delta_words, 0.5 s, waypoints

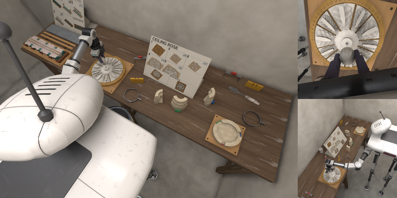R -401 815 753, 0 100 0, 14 0 99, 34. Base. Camera 965, -7 89 45, 100 7 0

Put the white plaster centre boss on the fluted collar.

R left 2 down 8 tipaway 0 close 34 B500500500
